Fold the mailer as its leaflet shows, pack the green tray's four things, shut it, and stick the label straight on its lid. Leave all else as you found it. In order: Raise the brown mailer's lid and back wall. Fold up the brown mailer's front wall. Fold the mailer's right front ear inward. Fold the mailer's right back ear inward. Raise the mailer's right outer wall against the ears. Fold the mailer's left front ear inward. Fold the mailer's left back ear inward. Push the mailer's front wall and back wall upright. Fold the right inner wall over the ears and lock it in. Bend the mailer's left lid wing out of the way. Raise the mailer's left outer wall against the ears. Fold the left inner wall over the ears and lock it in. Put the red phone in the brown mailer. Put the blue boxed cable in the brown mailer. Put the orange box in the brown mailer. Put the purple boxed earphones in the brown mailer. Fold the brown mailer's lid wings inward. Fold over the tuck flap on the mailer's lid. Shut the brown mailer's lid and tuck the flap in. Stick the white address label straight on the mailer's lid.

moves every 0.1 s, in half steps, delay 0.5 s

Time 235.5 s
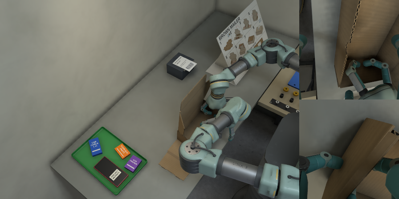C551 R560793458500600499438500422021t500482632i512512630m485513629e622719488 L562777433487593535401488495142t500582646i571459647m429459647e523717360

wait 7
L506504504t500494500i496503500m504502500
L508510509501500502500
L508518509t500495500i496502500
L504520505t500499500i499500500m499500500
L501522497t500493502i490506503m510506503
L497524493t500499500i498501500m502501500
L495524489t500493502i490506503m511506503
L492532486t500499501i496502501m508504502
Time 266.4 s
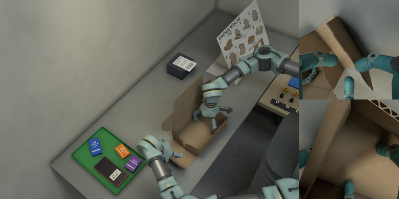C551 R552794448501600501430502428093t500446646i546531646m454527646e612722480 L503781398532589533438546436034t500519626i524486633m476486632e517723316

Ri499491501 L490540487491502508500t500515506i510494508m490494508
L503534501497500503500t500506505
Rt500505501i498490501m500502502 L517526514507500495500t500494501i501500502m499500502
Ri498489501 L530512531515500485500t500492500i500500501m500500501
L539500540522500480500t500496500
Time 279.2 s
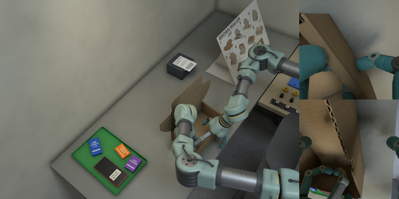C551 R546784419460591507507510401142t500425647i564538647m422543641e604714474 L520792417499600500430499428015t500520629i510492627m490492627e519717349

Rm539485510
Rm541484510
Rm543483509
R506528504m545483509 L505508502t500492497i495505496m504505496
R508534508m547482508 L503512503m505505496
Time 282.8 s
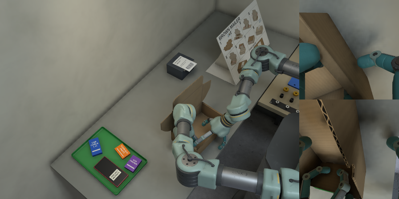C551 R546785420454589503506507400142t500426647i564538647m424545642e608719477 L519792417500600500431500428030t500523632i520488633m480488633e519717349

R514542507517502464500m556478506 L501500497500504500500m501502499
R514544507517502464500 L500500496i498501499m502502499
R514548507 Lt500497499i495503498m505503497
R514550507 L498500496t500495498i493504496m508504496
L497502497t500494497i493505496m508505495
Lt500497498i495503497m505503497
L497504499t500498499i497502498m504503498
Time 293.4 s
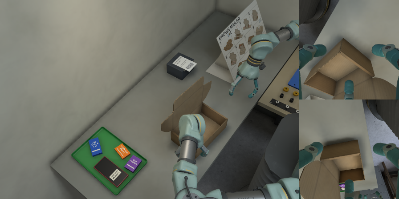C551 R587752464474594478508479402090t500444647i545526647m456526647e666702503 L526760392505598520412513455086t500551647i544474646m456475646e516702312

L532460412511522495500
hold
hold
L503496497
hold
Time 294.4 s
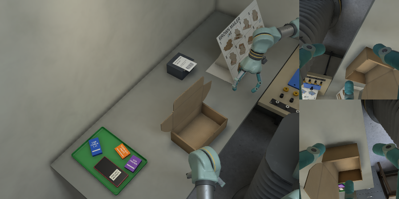C551 R590751467476594476510478403088t500448647i545526647m455526646e671701503 L537746360516594530404522483089t500552647i545474647m455474647e531701273

hold
hold
R504498498
B500503496
B502511487
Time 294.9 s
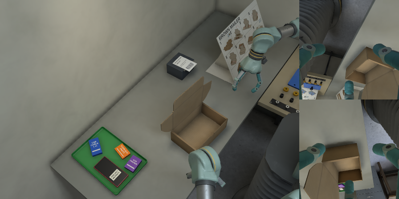C551 R590751467476594476510478403088t500448647i545526647m455526646e671701503 L537746360516594530404522483089t500552647i545474647m455474647e531701273

B504522474
B506533460
B507543448
B509551438
B511558430
B513562424
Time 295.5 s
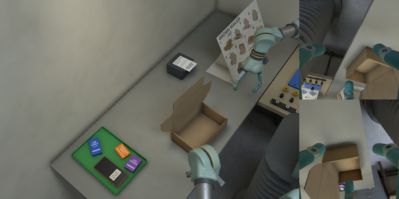C551 R592751467475594476508477403088t500448647i545526647m455526646e672701501 L536746361516594529404522485089t500552647i545474647m455474647e529701273

B514565421
B514565420
B514564421
B513560425
B511555432
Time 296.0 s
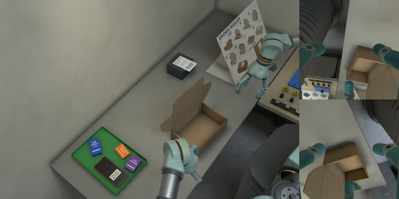C551 R595751459471594482488478403088t500448647i545526647m455526646e681701479 L518746367522594526403522505089t500552647i545474647m455474647e497701282

B509549441
B507540451
B505530463
B503519476
hold
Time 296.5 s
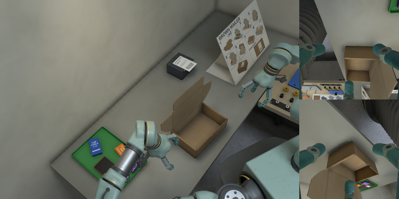C551 R597751450467594491462478410088t500448647i545526647m455526646e686701444 L498746382529594518408522532089t500552647i545474647m455474647e454701307

hold
hold
hold
hold
hold
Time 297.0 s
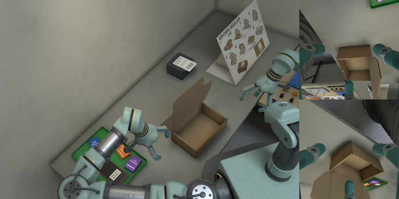C551 R597751445466594495449478417088t500448647i545526647m455526646e684701424 L490746391531594514413522544089t500552647i545474647m455474647e433701326

L499498498
hold
hold
L456518499499506509500t500504500i504498500m496498500
L407538500497512519500t500505500m496497500
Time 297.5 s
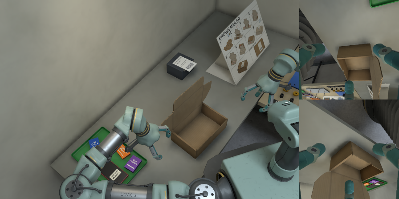C551 R598751445466594495450478417088t500448647i545526647m455526646e684701424 L491746391531594514413522544089t500552647i545474647m455474647e433701325

L364558501496516528500
L348564501497518529500m498499500
L346564500498518531500i501499500
L346564500496518532500
L346564500497518534500
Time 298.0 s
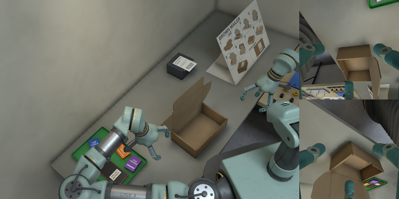C551 R598751445466594495450478417088t500448647i545526647m455526646e684701424 L490746391530594514413521545090t500553647i546474647m454474647e433701325

L348564501497518534500
L358564499497518534500
L374566499498518531500
L404568499499512522500
L433566500499508513500e498510512
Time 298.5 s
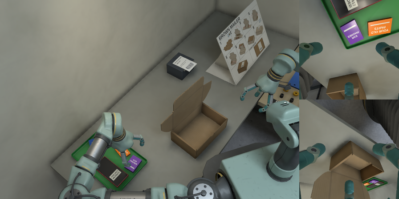C551 R598751445466594495450478417088t500448647i545526647m455526646e684701424 L458760392512599509417505555098t500557647i549472647m451472647e433704319

L462548499e497504512
hold
L497508499
hold
hold
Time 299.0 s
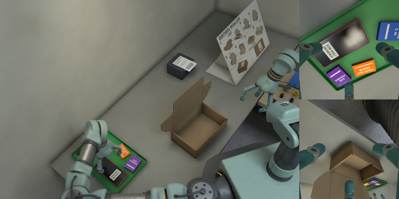C551 R598751445466594495450478417088t500448647i545526647m455526646e684701424 L433772392494600507424491564098t500557647i549471647m451472647e433707318

hold
hold
hold
L503496501
hold
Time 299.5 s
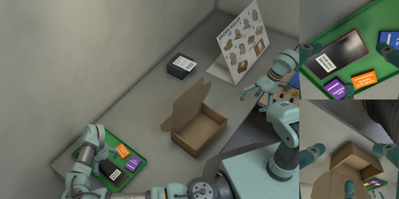C551 R598751445466594495450478417088t500448647i545526647m455526646e684701424 L428779392492599507425489565098t500557647i549471647m451472647e433707319

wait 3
L503514497
L505532496500498500500
L505548496
L506554498
L504552498
L504546498
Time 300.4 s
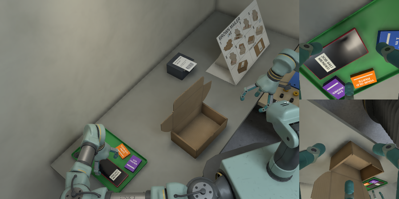C551 R598751445466594495450478417088t500448647i545526647m455526646e684701424 L428779393492599507425489565098t500557647i549471647m451472647e433707319

L501536497
L501526497
L501516497
L502512499t500495500i497502500m503502500
Lt500488500i490506500m510506500
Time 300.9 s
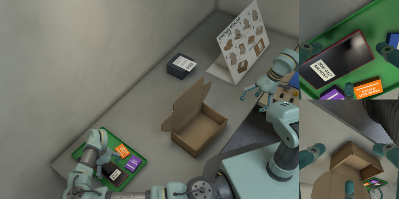C551 R598751445466594495450478417088t500448647i545526647m455526646e684701424 L429789393492599507424490564098t500557647i549471647m451472647e433710321

L502510499m511506500
Lt500491499i489505500m511506499
L499510498t500490493i489505496m511506495
L498512496t500489489i499499500m500500501
Lt500490493i498500501m502500501
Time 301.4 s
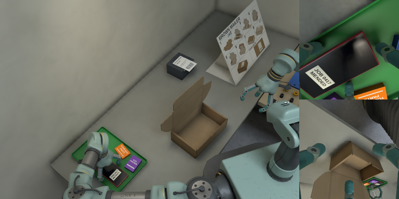C551 R598751444466594495450478417088t500448647i545526647m455526646e684701424 L429793393492599507424490564096t500555647i550472647m451472646e433711322

L498510496t500489500i485508500m514508500
L498512496t500488503i472515495m526515494
Lt500483499i463520489m535519488
Li464518490m534517489
Lt500492498
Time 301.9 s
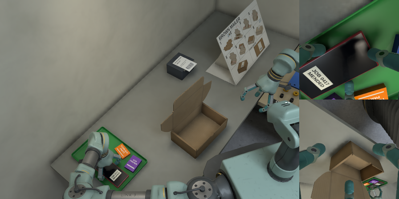C551 R598751445466594495450478417088t500448647i545526647m455526646e684701424 L429794393492600506424490564078t500542641i545475644m458476644e433711322

Lt500498500
Lt500500501
hold
hold
L497502497
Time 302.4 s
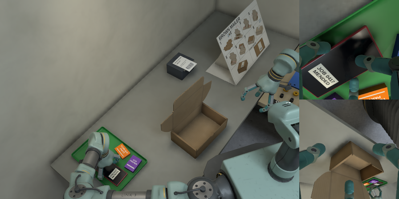C551 R598751445466594495450478417088t500448647i545526647m455526646e684701424 L430794392493600506424491564055t500519638i544485644m460490644e433712323

L497492497
L497474499
L497452499
L501418497t500501500i467507491m531503491
L501398497i468507491
L504412498t500499500i467507490m531503491
Lt500499500
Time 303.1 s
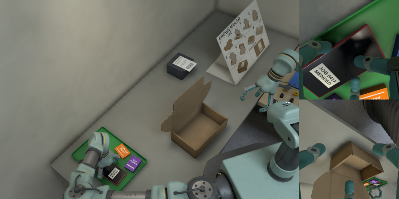C551 R598751445466594495450478417088t500448647i545526647m455526646e684701424 L429794392492600506424490564053t500518639i543487645m460492644e433712322

Lm531503490
hold
hold
hold
R501498497
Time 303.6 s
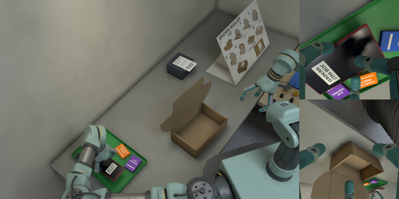C551 R598751445466594495450478417088t500448647i545526647m455526646e684701424 L429779392492599507424489564050t500518639i540488645m462493645e433708319

hold
hold
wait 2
R502498499
hold
R502500499
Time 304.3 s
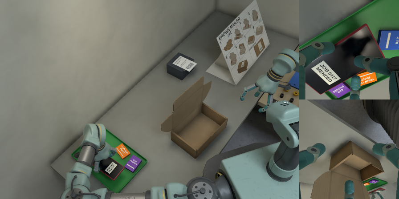C551 R598751445466594495450478417088t500448647i545526647m455526646e684701424 L429778393492599507424489564049t500518639i540488645m462493645e433708319

hold
hold
hold
L501494497
hold
hold
hold
L502496499
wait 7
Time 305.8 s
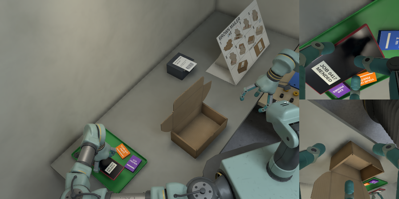C551 R598751445466594495450478417088t500448647i545526647m455526646e684701424 L429778392492599507424489564049t500518639i540488645m462493645e433708319

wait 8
L506490498
L516464497
L532436499500496500500
L565426499500480500500
L597434498500460500500
L629454497500444500500
L652468499500436500500
L664478498500432500500
L669482498500432500500e511494602
L668486501500432500500e516496619
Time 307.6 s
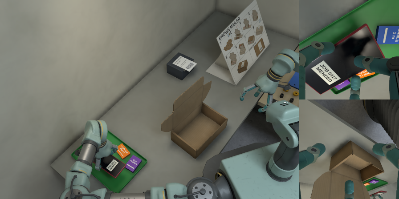C551 R597751445466594495450478417088t500448647i545526647m455526646e684701424 L433771393492599507423489562049t500518639i540488645m462493645e433706318

L665486506499432498500e529498640
R502496499 L662486518499430498500
L659488530499432498500
L654490545500436500500
L649492560502442499500
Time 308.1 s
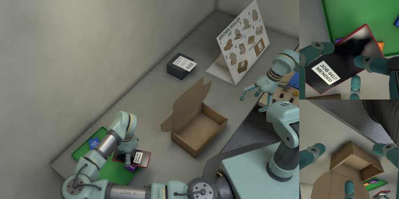C551 R598751445466594495450478417088t500448647i545526647m455526646e684701424 L461765393489599503404489526049t500518639i540488645m462493645e433705329

L645494575502446499500
L640494590501448497500
L636496601501450497500
L632498607501450497500
L622506603502450499500
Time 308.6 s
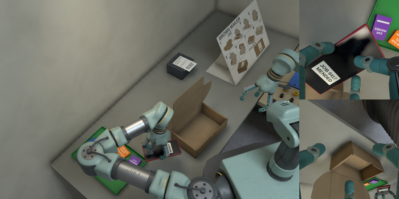C551 R598751445466594495450478417088t500448647i545526647m455526646e684701424 L493763397489599498402489481049t500518639i540488645m462493645e441706359

L607516594502452499500
L581536572500466500500
L552558552502480499500
L525580528
L507594512
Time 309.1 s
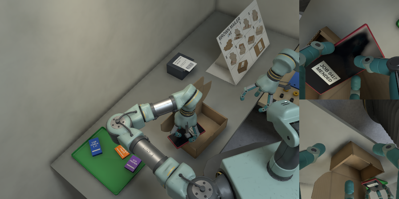C551 R598751445466594495450478417088t500448647i545526647m455526646e684701424 L520763415491599494415489448049t500518639i540488645m462493645e463710388

L500602504
L496602502
L497586499
L499562498
L498538496
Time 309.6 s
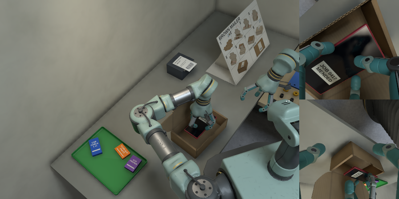C551 R598751445466594495450478417088t500448647i545526647m455526646e684701424 L537771429492599492429489430049t500518639i540488645m462493645e480717400

L499520498
L498510496
hold
hold
hold
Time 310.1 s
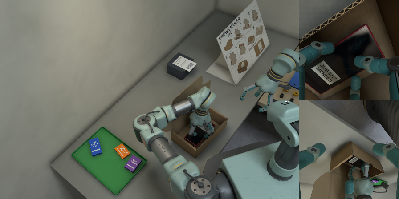C551 R598751445466594495450478417088t500448647i545526647m455526646e684701424 L537790430492599492429489430049t500518639i540488645m462493645e481730398

L499498498500500500500
hold
hold
hold
L499498498500500500500
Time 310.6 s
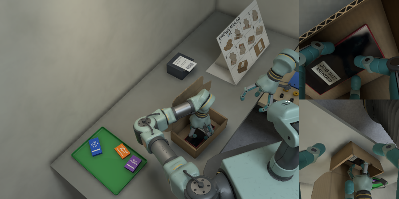C551 R598751445466594495450478417088t500448647i545526647m455526646e684701424 L537792430493599493429490430049t500518639i540489645m462493645e481732397

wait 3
Lt500501500i471510490m528506490
Lt500510504i479506495m520502495
Lt500526507i496496500m503492500
Lt500534507i508488501m490484502
Lt500527504i511486501m486482502
Li513487501m485483501
Li504490500m495488500
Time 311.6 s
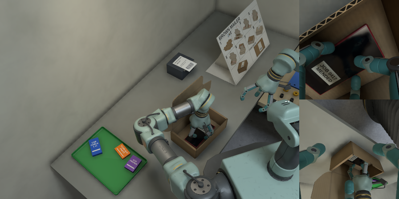C551 R598751445466594495450478417088t500448647i545526647m455526646e684701424 L537792430494599492429490430049t500518639i540489645m462494645e481732397

Li499495500m501495500
Li497498500m503499500
L497498497
L497500497501500502500
L495500498
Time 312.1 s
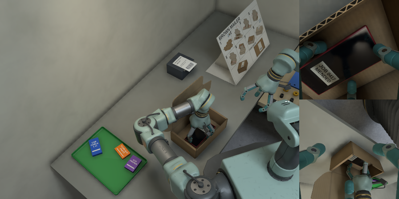C551 R598751445466594495450478417088t500448647i545526647m455526646e684701424 L537792430493599492429490430092t500554647i549477647m451477647e481732397

L496500500
hold
L498490501
L499462498
L498432496
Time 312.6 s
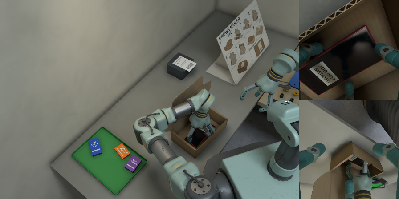C551 R598751445466594495450478417088t500448647i545526647m455526646e684701424 L537793430493599492429490430095t500555647i548472647m452472647e481732397

L494410492
L487406484
L475412472
L463422459500508500500t500497500i496502500m504502500
L448436444499536498500t500490500i489506500m510506500
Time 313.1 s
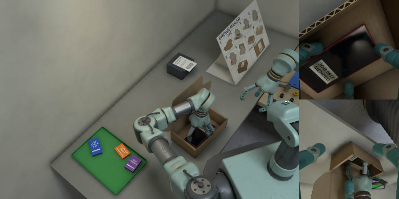C551 R598751445466594495450478417088t500448647i545526647m455526646e684701424 L536790431492599493429489430095t500555647i548472647m452472647e481731398

L433448429501568497500t500490500i489506499m510506499
L415462412500594496500t500494499i496503500m504502500
L401472399500604496500t500496498i497502499m504502499
L389484393498608496500t500493499i491505499m509505499
L380490392499608498500t500498499i498501499m502501499
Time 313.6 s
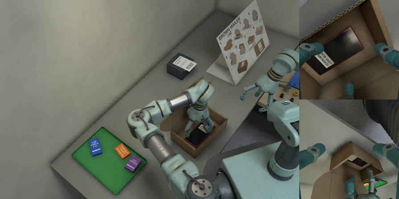C551 R598751445466594495450478417088t500448647i545526647m455526646e684701424 L532774427492599493428490431091t500553647i546473647m454473647e476720397

L373496406499610498500m500500499
L369498423498608496500
L365500444497604497500
L363502465497600497500
L360504488497598499500
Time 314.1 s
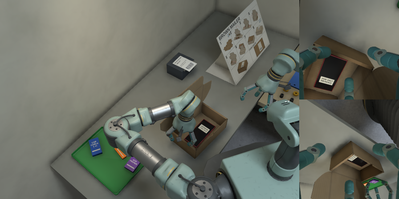C551 R598751445466594495450478417088t500448647i545526647m455526646e684701424 L514767409492600499401492487065t500541646i535480646m465480646e458711383

L357506506497598499500
L356506524496598500500
L354508534496598500500
L352508541496598502500
L351508544498598501500
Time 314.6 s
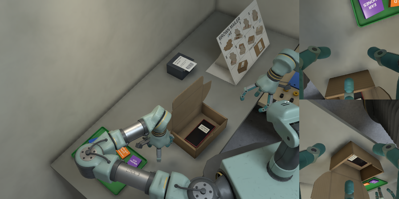C551 R598751445466594495450478417088t500448647i545526647m455526646e684701424 L488768397495600503417494556069t500543645i537479645m463479645e439705353

L351508544498598501500
L351508544497600499500
L353508543497600499500
L355508542498598501500
L365512540498598501500
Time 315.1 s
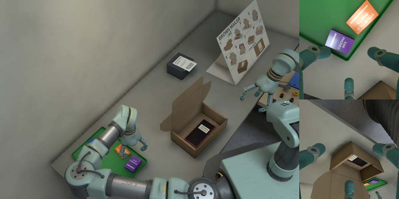C551 R598751445466594495450478417088t500448647i545526647m455526646e684701424 L459770403498600502469497595069t500543645i537479645m463479645e434703336

L380520536498590501500
L409532526498566501500
L437540516
L466532508
hold
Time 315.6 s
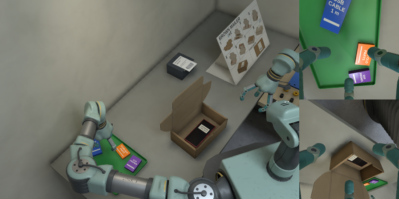C551 R598751445466594495450478417088t500448647i545526647m455526646e684701424 L430772411500600501534499594069t500543645i537479645m463479645e435702340

L497504499
hold
L503498497501500502500
hold
hold
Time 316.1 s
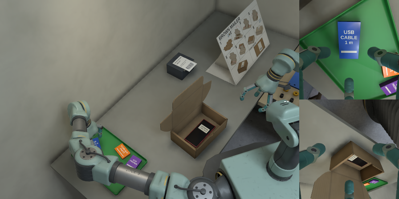C551 R598751445466594495450478417088t500448647i545526647m455526646e684701424 L414779416501600499565500576069t500543645i537479645m463479645e438705351

L502496499
Lt500503501i502499501m498499501
Lt500513504i511494503m489494504
Lt500524504i522487503m477487504
Lt500532501i526485501m472484501
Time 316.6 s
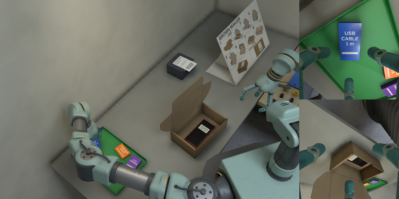C551 R598751445466594495450478417088t500448647i545526647m455526646e684701424 L414779416500600500565500576069t500543645i537479645m463479645e438705351

Lt500526498i524486498m476486498
hold
Lt500507498
hold
hold
L501502497t500493500i495503500m504502500
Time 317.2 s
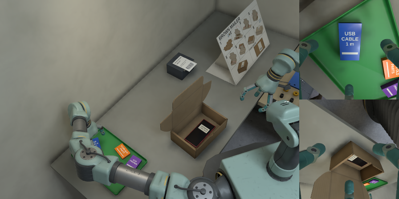C551 R598751445466594495450478417088t500448647i545526647m455526646e684701424 L414779416500600500565500576125t500571649i560465649m439465649e438705351

L501506497t500486500i489506500m510506500
L501512497m510506500
L504512498t500491500i490505500m509505500
L504512498t500494500i490506500m509505499
L504512498i490506500m509505499
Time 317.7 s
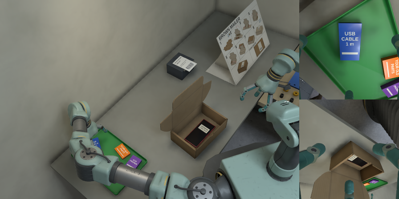C551 R598751445466594495450478417088t500448647i545526647m455526646e684701424 L414779416500600500565500576142t500582646i570459646m429459647e438705351

L504512498t500495500i490506500m509505500
L501514497t500494500i490506500m510506500
L501514497t500492500i490506500m511506500
L503514497t500492500i490506500m510506500
L504512498t500492500i496502500m509505500
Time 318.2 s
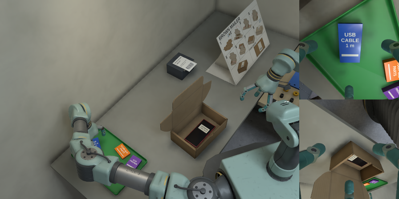C551 R598751445466594495450478417088t500448647i545526647m455526646e684701424 L414782416500600500565500576112t500565647i554469647m444468647e438706351

L504512498t500492500i496502500m504503500
L504512498t500492500m503502500
L502514499t500495500i499501500m501500500
L502522499i494504499m507504499
L502528499t500497500i499501500m501501500
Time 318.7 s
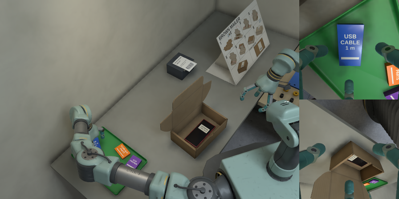C551 R598751445466594495450478417088t500448647i545526647m455526646e684701424 L414785416500600500565500576083t500555647i540477647m459476647e438708352

L501530497i497502500m503502500
L501526497t500492499i493504499m506504499
L501518497t500498500i501499500m498499500
L503512497t500499500i503498500
hold
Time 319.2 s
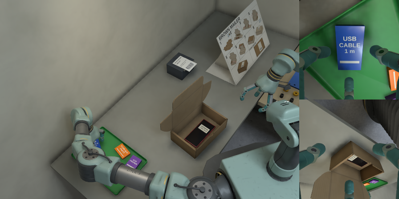C551 R598751445466594495450478417088t500448647i545526647m455526646e684701424 L414789416500600500565500576070t500547647i536479646m465480646e438710352

hold
hold
Lt500496500i497502500m503502500
Lt500488500i490506500m510506500
Lt500488500
